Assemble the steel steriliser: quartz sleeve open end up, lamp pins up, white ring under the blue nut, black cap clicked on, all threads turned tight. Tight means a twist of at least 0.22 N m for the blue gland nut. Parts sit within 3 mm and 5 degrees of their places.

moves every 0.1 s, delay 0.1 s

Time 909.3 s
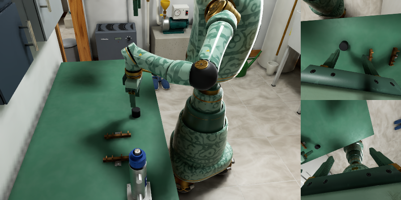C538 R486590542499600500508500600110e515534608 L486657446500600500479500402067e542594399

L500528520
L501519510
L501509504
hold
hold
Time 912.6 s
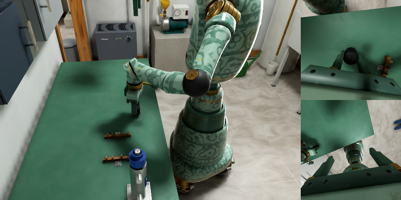C538 R486590542500600500508500600110e515534608 L486673451500600499478499402039e539605405

L503458469500479500500
L504462454500469499500
L504464446500464499500
L504466444500463499500
L504467444500463499500
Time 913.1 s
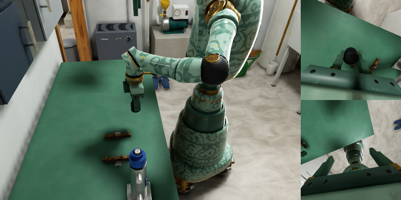C538 R486590542500600500508500600110e515534608 L488650426500600500535500406039e551583394

L503466444500463499500
L503466444500463500500
L504467444499463500500
L504467444499463499500
L504467444500463499500
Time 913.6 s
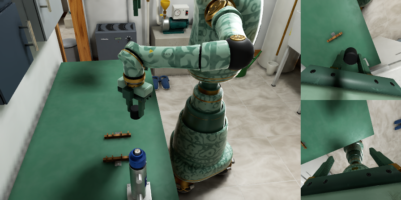C538 R486590542499600500508500600110e515534608 L490631395500600500588500453039e562570391

L503469444499463500500
L502471444499464500500
L501480447499466499500
L499490452499470499500
L498497464499479500500
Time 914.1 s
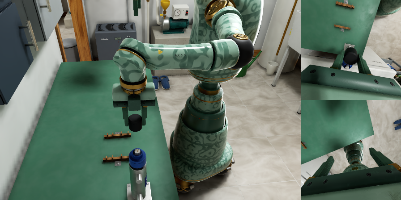C538 R486590542499600500508500600110e515534608 L491619368500600501599500512039e560571391

L498500477499487500500
L499501490498494500500
L499501498
hold
hold
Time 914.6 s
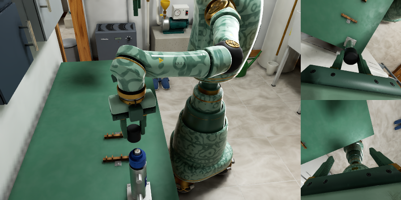C538 R486590542499600500508500600110e515534608 L491619360500600499596500529039e555575392

hold
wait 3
L502500495
L504502489
L506506482
L507509480500499499500
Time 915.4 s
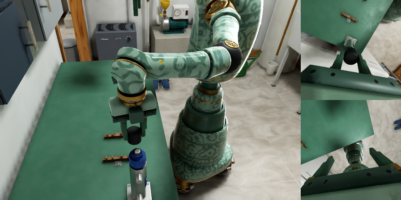C538 R486590542500600500508500600110e515534608 L491619358500600500596500529039e554576393

L505512487
L501513495499500500500
L500510499
L501505500
hold
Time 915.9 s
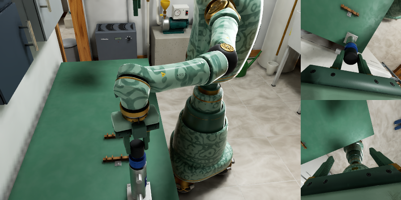C538 R486590542500600500508500600110e515534608 L493626352501600500596499529039e552578393

hold
hold
L500503500
L501506500
L501506500
L501505500
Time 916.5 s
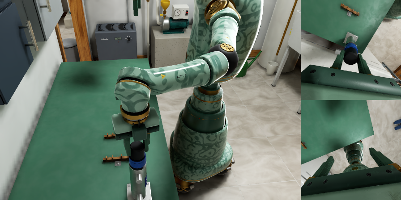C538 R486590542500600500508500600110e515534608 L493628352501600500596499529039e552578393

L501507500
L500509500
hold
hold
hold
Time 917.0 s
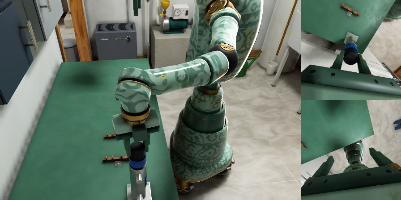C538 R486590542499600500508500600110e515534608 L493628352500600499596500529039e552578393

L501504500
L501501500
L501498500
L501495500
hold
hold
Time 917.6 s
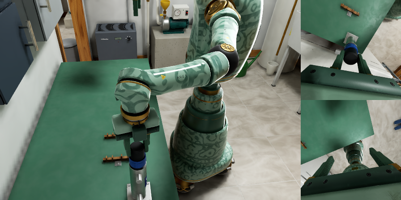C538 R486590542500600500508500600110e515534608 L493628352501600500596500529039e553578393

hold
L501497500
L501499500500500500527
hold
hold
hold
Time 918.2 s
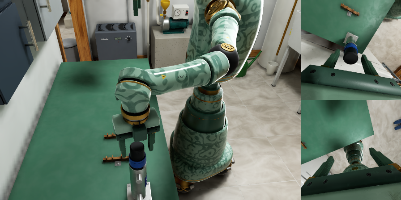C538 R486590542499600500508500600110e515534608 L493628352501600500596500529066e552578393

hold
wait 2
L501490500
L501478502500500500532
L504465510
L508459520500500500527
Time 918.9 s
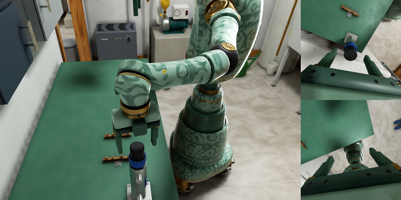C538 R486590542500600500508500600110e515534608 L493621353501600500596500529097e552577393

L514468534
L519482544e540466496
L518492540
L513496528
L506498515502500499500
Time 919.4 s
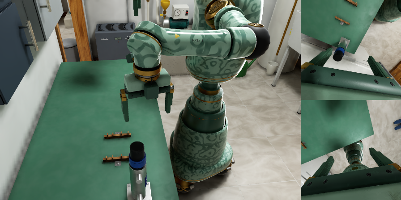C538 R486590542500600500508500600110e515535608 L501609370500600498596501529110e569563391

L502500505
hold
hold
hold
hold
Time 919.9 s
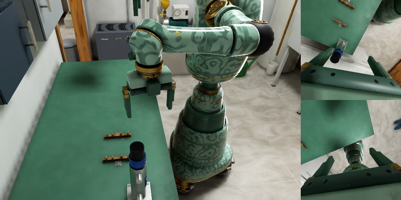C538 R486590542500600500508500600110e515535608 L502609373501600500596499529110e571561392

hold
hold
hold
hold
hold
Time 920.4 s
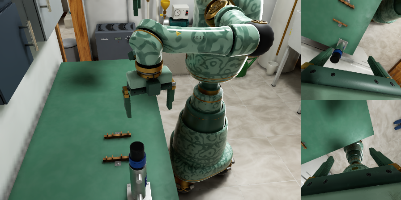C538 R486590542500600500508500600110e515535608 L502609373501600500596499529110e571561391

done
